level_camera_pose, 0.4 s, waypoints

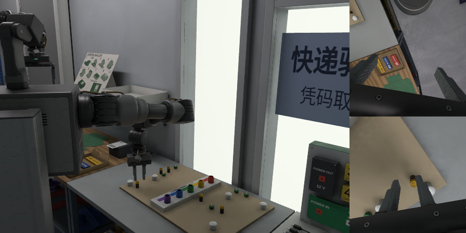R -169 662 1360, 0 100 -1, -96 0 -28, 31. L -598 197 1340, 0 100 0, -98 0 -19, 110. Base. Camera 737, 0 25 97, 100 0 0
R458665590500600499404500472031 L350549585500600500402500481110 B500500500

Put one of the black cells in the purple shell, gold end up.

R454667594500600500404500471031 L351549585
